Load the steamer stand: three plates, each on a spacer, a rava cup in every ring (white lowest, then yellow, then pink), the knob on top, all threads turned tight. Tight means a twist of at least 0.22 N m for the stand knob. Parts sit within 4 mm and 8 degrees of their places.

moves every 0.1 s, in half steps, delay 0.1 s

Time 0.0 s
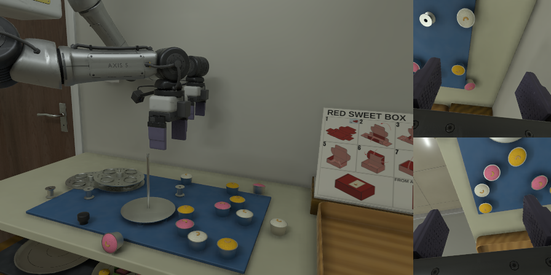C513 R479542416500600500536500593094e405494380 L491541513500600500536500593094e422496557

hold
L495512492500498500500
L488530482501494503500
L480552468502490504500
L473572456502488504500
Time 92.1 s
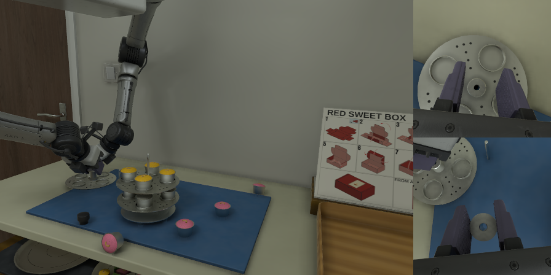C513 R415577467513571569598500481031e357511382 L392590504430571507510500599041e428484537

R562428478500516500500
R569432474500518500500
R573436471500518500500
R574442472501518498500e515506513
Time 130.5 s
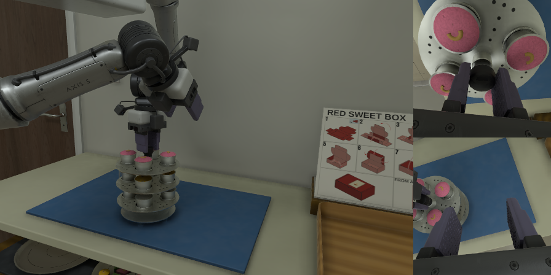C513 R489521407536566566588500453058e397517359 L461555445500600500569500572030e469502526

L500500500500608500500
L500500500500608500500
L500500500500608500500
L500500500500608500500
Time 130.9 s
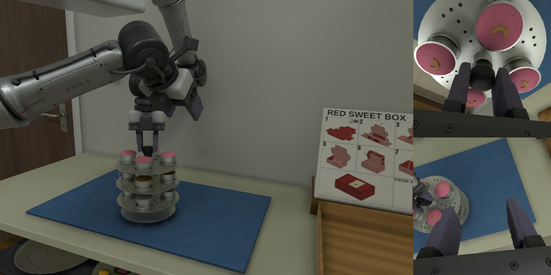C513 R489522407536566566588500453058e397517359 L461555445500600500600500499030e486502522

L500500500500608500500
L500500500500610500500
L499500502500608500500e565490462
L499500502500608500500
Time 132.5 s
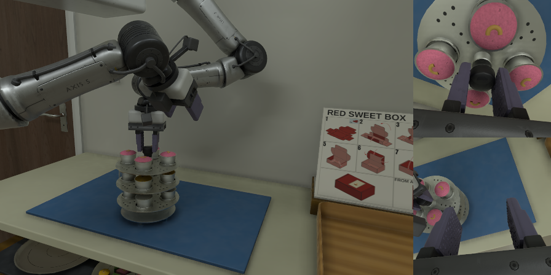C513 R489522407536566566588500453058e397517359 L460555445500600500401500511030e531490482

L499500502500602500509
L502502501502566501500e514484450
L501500503501526498500
hold
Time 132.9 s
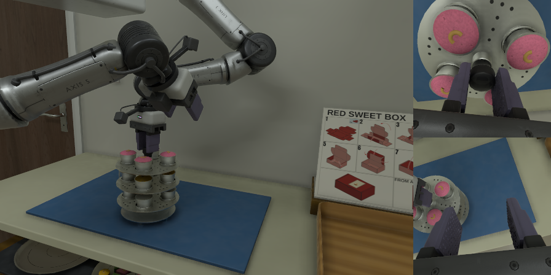C513 R489522407535566566588500453058e397517359 L461555445500600500424500565032e535486469

L499500497
hold
hold
hold
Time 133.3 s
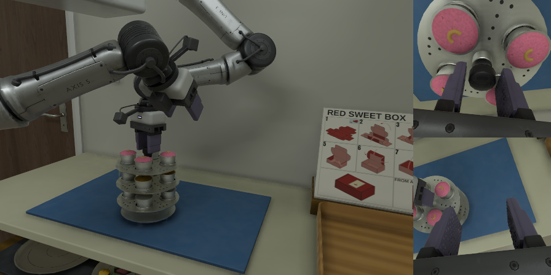C513 R489522407535566566588500453058e397517359 L461555445501600500425501566039e535486469

hold
L498500499499458502500
L498500499499414502500
L499500502500396500500
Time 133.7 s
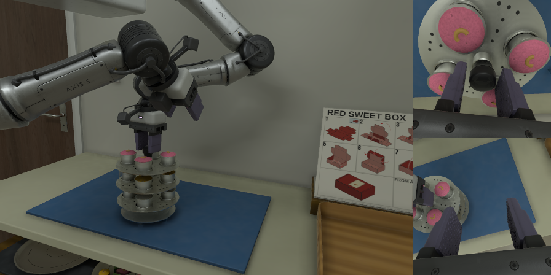C513 R489522407536566566588500453058e397517359 L460555445500600500413500548039e534487472

L500500500500396500500
L500500500500396500500
L499500502500396500500
L500500500500394500500
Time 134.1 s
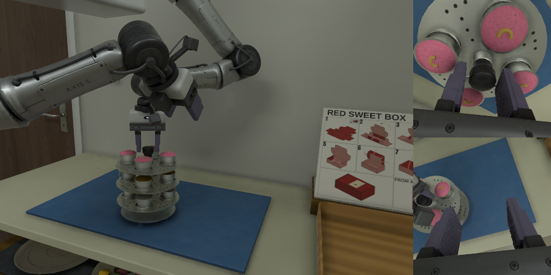C513 R489522407535566566588500453058e397517359 L460555445500600500404500473039e528492488

L500500500500396500500
L500500500501396498500
L500500500501396498500
L500500500500394500500
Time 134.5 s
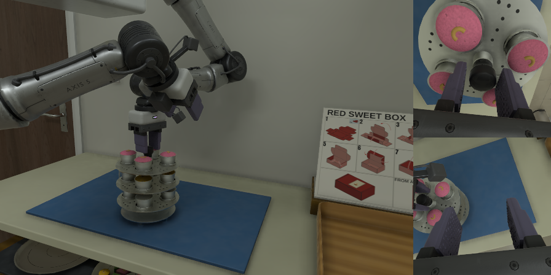C513 R489522407535566566588500453058e397517359 L461555445500600501451500413039e518496501

L500500500498400499500
L498500499498426499500
L498500499500452500500
L503500499500464500500
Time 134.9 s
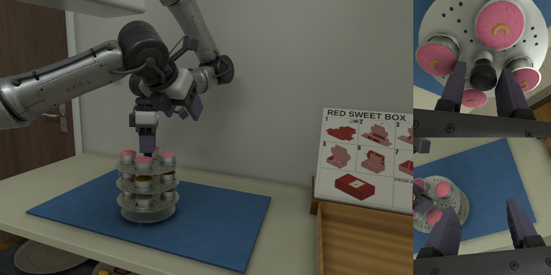C513 R489522407535566566588500453058e397517359 L460555445499600500513500401039e509499510

L500500500500466500500
L500500500500466500500
L498500499500460500500
L500500500500438500500
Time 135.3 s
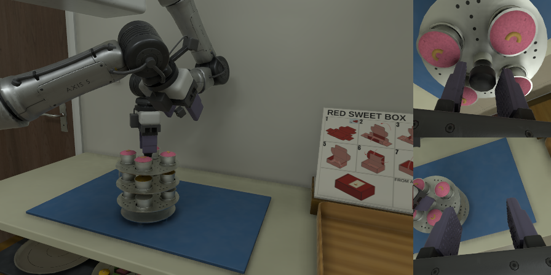C513 R489522407535566566588500453058e397517359 L461555445499600500538500408039e505499513

L500500500500412500500
L498500499501398498500
L498500499501400498500
L500500500500424500500
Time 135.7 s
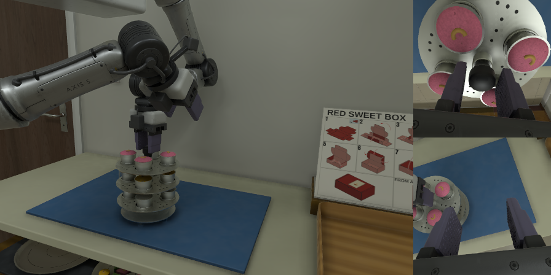C513 R489522407535566566588500453058e397517359 L460555445500600500587500450039e496501518

L502500501500450500500
L500500500500464500500
L498500499500466500500
L500500500500466500500
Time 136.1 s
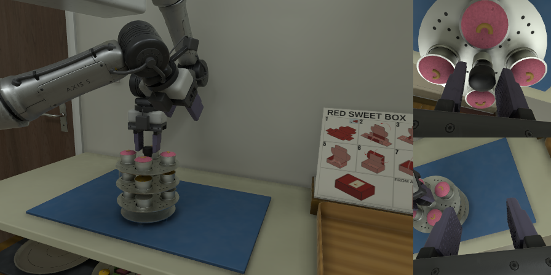C513 R489522407535566566588500453058e397517359 L460555445499600500599501486039e488502521

L500500500500466500500
L500500500500466500500
L500500500500466500500
L500500500500466500500
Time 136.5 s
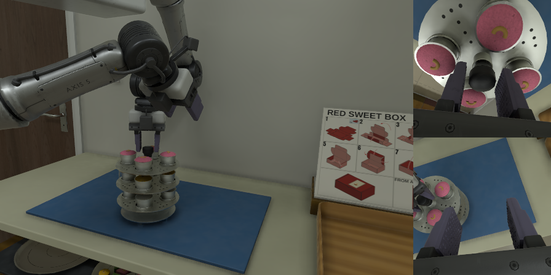C513 R489522407535566566588500453058e397517359 L460555445499600500599501512039e482502523

L500500500501466498500
L500500500501466498500e480500504
L500500500500462500500
L500500500498438499500
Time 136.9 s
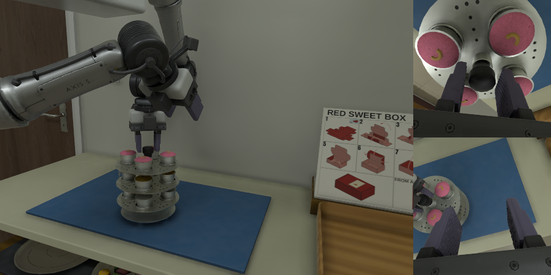C513 R489521407536566566588500453058e397517359 L461555445500600500591500541039e476502525

L498500499500410500500
L498500499500398500500
L500500500500402500489
L501500503500434500500
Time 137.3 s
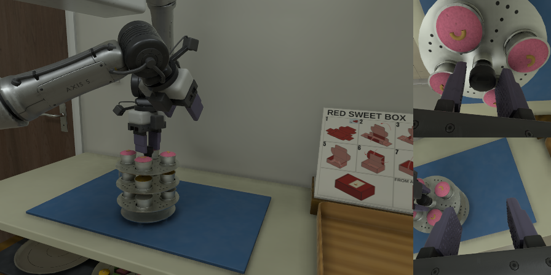C513 R489522407535566566588500453058e397517359 L460555445500600500551500586039e463502526

L500500500501468498500
L501500498501484498500e490500499
L501500498500486500500
L500500500500486500500
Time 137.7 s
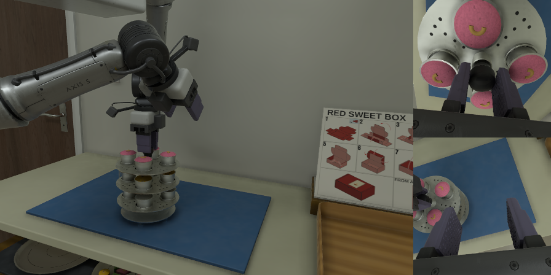C513 R489521407535566566588500453058e397517359 L460555445500600500526500596030e453502526

L500500500500488500500
L500500500500494500500
L500500500500504500500
L500500500500544500500
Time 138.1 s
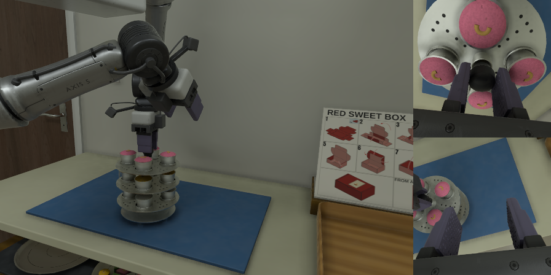C513 R489522407535566566588500453058e397517359 L460555445500600500520500598030e451502526

L500500500500586500500
L500500500500604500500
L500500500500608500500
L500500500500608500500
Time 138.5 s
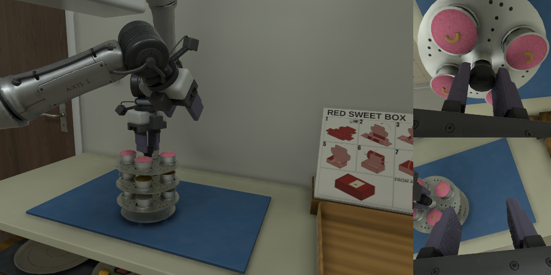C513 R489522407536566566588500453058e397517359 L460555445500600500573500569030e465502526

L500500500500608500500e592498484
L500500500500606500500
L500500500500606500500
L500500500500608500500
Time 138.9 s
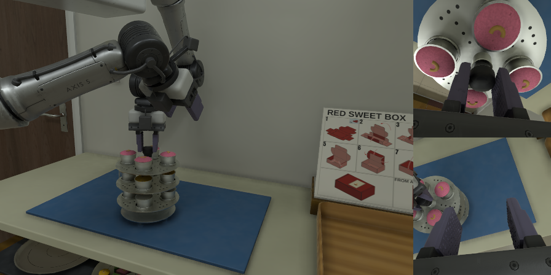C513 R489522407536566566588500453058e397517359 L461555445500600500599500486030e488502521

L500500500500608500500
L500500500500608500500
L500500500500606500500
L500500500500606500500
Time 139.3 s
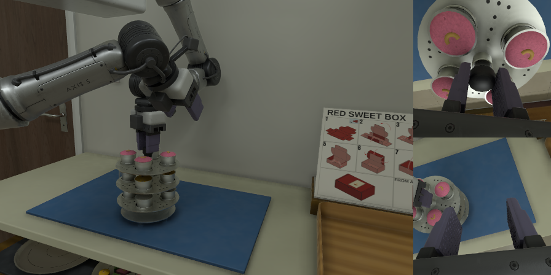C513 R489522407536566566588500453058e397517359 L461555445500600500566500425030e498500517

L498500499500606500500
L497500501500608500500
L499500502500608500500
L499500502502608501500e554486450
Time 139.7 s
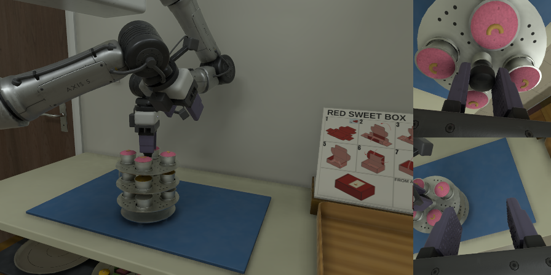C513 R489522407536566566588500453058e397517359 L461555445500600500491500400030e510498509

L499500502502606501500
L499500502500608500500
L499500502500606500500
L499500502500608500500
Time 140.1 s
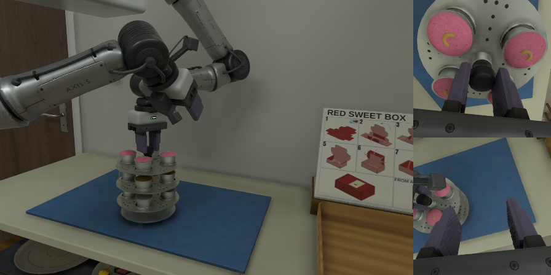C513 R489522407536566566588500453058e397517359 L461555444500600500422500437030e521495498

L499500502500606500500
L499500502500606500500
L499500502502606501500
L499500502503608499500
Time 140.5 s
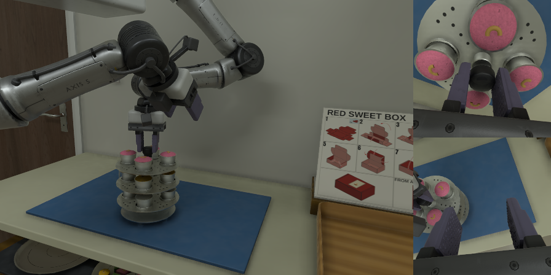C513 R489522407536566566588500453058e397517359 L460555444500600500402500521030e531490481

L501500503500602500509
L501500503500564500500
L501500503500524500500
hold
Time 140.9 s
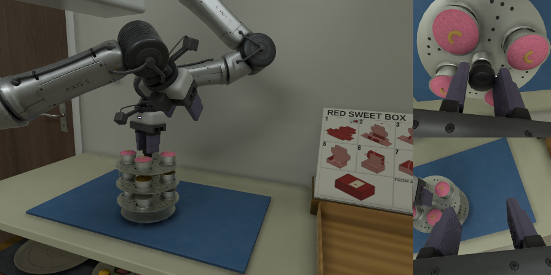C513 R489522407535566566588500453058e397517359 L460556445500600500424500565037e535486469

L499500497500500500500
L499500497
hold
hold
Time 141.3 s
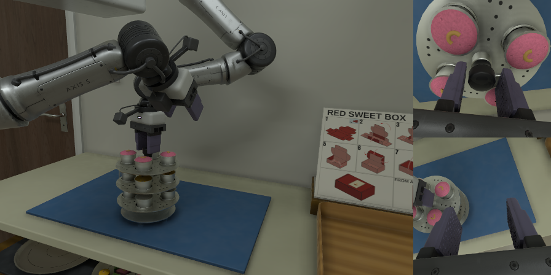C513 R489522407535566566588500453058e397517359 L460556445500600500425500566039e535486469

hold
L500500500500458500500
L500500500500414500500
L499500502500398500500
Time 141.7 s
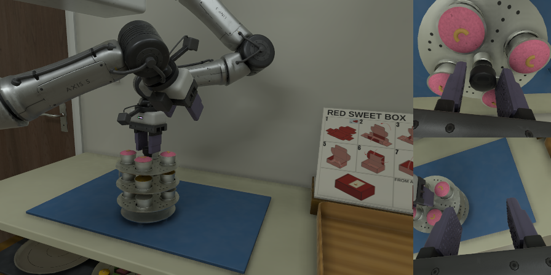C513 R489522407535566566588500453058e397517359 L461555445500600500408500540039e533488476

L500500500500398500500
L498500499500396500500
L499500502501396498500
L500500500499398497500
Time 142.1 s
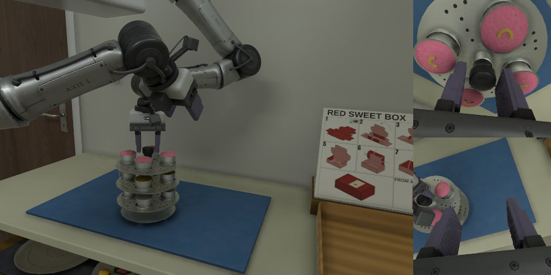C513 R489522407535566566588500453058e397517359 L460555445500600501407500464039e526493491

L501500498498398499500
L498500499500396500500
L500500500500398500500
L500502500500398500500
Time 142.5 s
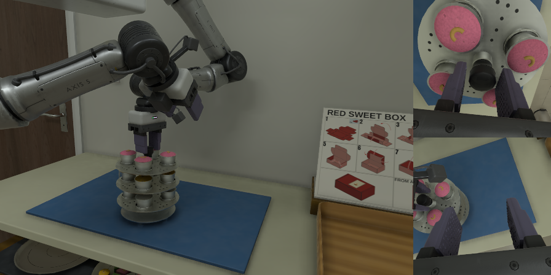C513 R489522407535566566588500453058e397517359 L460555445500600501450500414039e519496500

L500500500500398500500
L498500499499396497500
L498500499499396497500
L500500500500396500500
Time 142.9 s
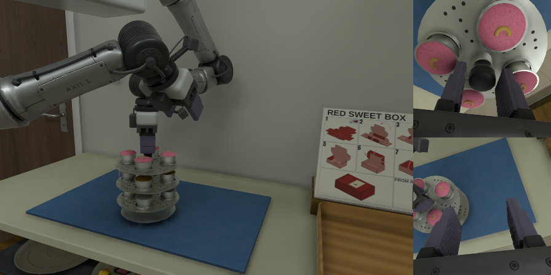C513 R489522407535566566588500453058e397517359 L460555445500600500524500403039e508499510

L500500500500398500500
L500500500500398500500
L498500499500398500500
L500500500500396500500
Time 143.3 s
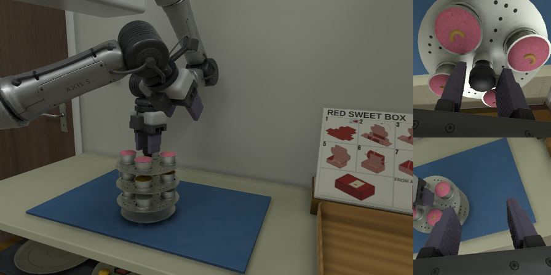C513 R489522407535566566588500453058e397517359 L460555445499600500590501456039e493501519

L500500500498398499500
L500500500500396500500
L500500500501396498500
L499500497501396498500e425504516
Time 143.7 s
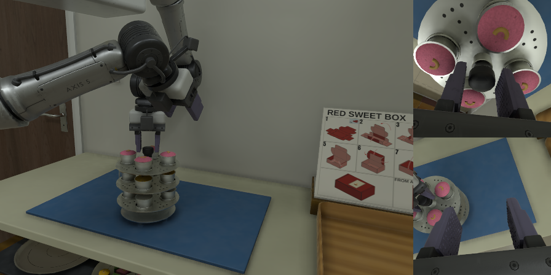C513 R489522407535566566588500453058e397517359 L461555445499600500598501522039e482502524

L498500499500398500500
L500500500500398500500
L500500500500402500489
L500500500501422498500
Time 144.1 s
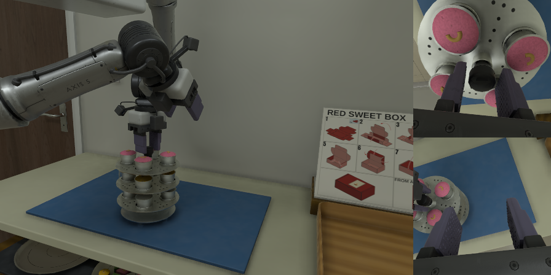C513 R489522407535566566588500453058e397517359 L460555445499600500555500583039e465502526

L500500500501448498500
L502500501500474500500
L500500500500500500500
L500500500500544500500
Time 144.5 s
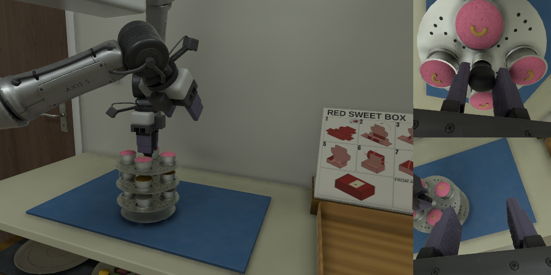C513 R489522407535566566588500453058e397517359 L460556445500600500526500596030e453502526

L500500500498586499500e587504503
L500500500500604500500
L500500500500608500500
L500500500500608500500
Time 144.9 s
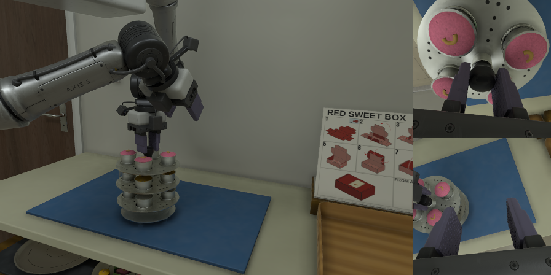C513 R489522407536566566588500453058e397517359 L460556445500600500576500565030e467503526

L500500500500606500500
L500500500500606500500
L500500500500606500500
L500500500500606500500
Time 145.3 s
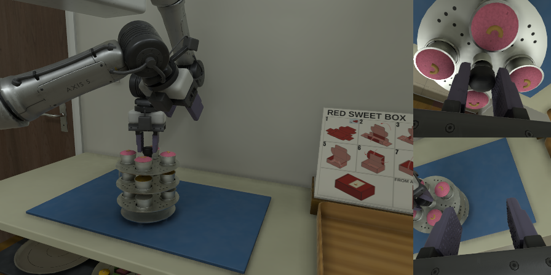C513 R489522407536566566588500453058e397517359 L461556445500600500600500491030e484502523

L500500500500606500500
L498500499500606500500e568492465
L498500499500606500500
L498500499500606500500
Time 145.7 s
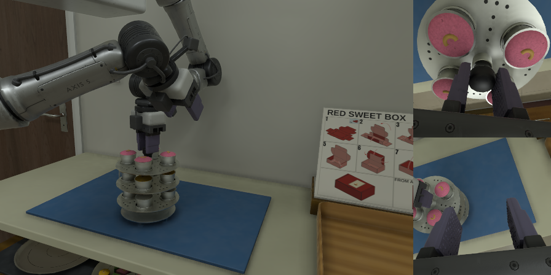C513 R489522407536566566588500453058e397517359 L461556445500600500563500423030e499500516

L498500499500606500500
L498500499500606500500
L497500501500606500500
L497500501500606500500
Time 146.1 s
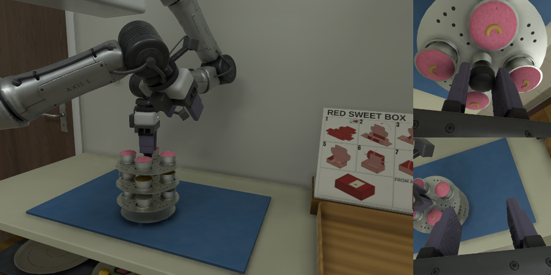C513 R489522407536566566588500453058e397517359 L461556445500600500489500401030e511498508

L497500501502606501500
L499500502502606501500
L499500502500606500500
L499500502500606500500
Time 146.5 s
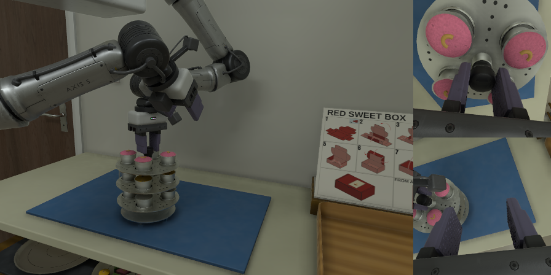C513 R489522407536566566588500453058e397517359 L461556444500600500416500446030e523494495

L499500502502606501500
L499500502502606501500
L499500502500606500500
L501500503500606500500e525480443
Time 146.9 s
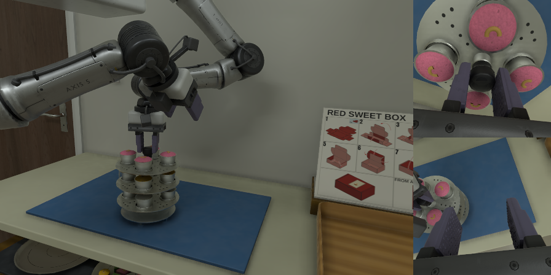C513 R489522407536566566588500453058e397517359 L460556444500600500401500513030e529491485

L501500503500598500509e518484451
L501500503501562498500
L501500503501526498500
hold
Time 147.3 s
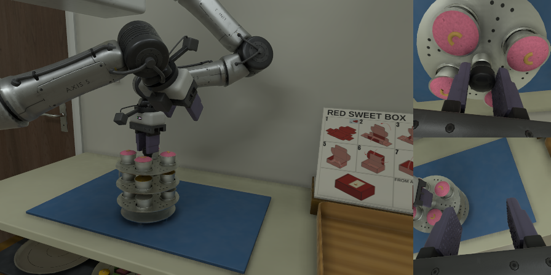C513 R489522407535566566588500453058e397517359 L460556445500600500424500565031e534488473

hold
L499500497500498500500
hold
hold
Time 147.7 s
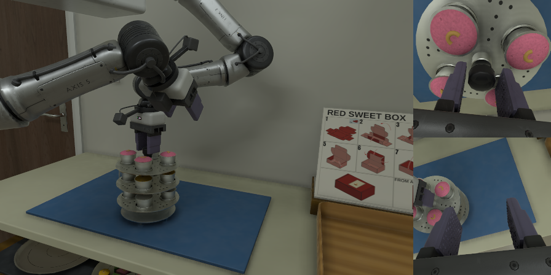C513 R489522407535566566588500453058e397517359 L460556445500600500425500566039e534488473

hold
L501500498500454500500
L500500500500408500500
L499500504500392500500
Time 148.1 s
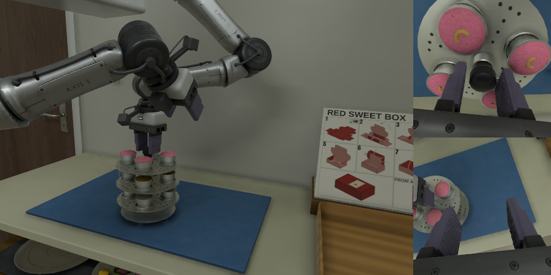C513 R489522407536566566588500453058e397517359 L461556444500600500412500547039e533488475

L500500500500390500500
L501500498500390500500
L500500500498390499500
L499500502498392499500
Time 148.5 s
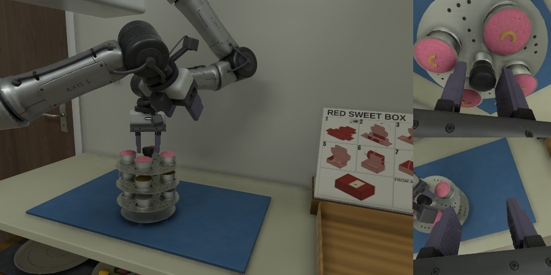C513 R489522407535566566588500453058e397517359 L461556445500600501406500467039e525494492

L500500500500392500500
L500500500500390500500
L498500499501390498500
L498500499500390500500
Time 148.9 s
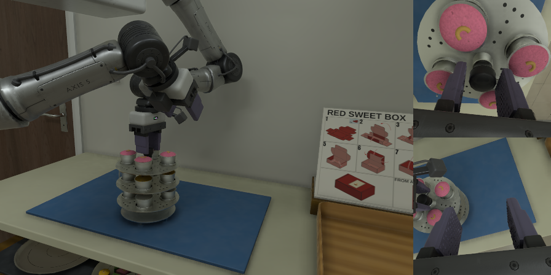C513 R489522407535566566588500453058e397517359 L461556445500600500460500409039e515497504

L499500497500390500500
L500500500500390500500
L500500500501390498500
L500500500501392498500
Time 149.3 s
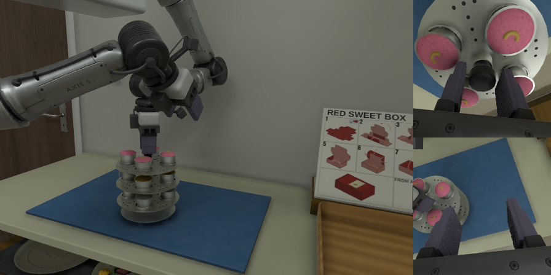C513 R489522407535566566588500453058e397517359 L460556445499600500540501408039e504500513

L500500500498390499500
L500500500498390499500
L500500500500390500500
L498500499500392500500
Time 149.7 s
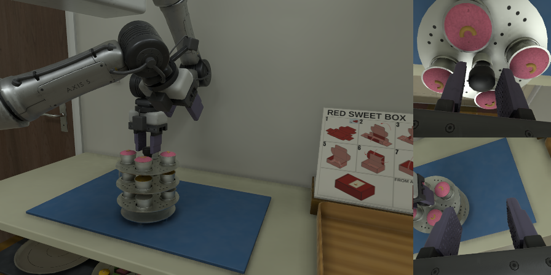C513 R489522407535566566588500453058e397517359 L461556445500600500594500467039e490502521

L498500499500392500500
L500500500500390500500
L500500500501390498500
L500500500501390498500
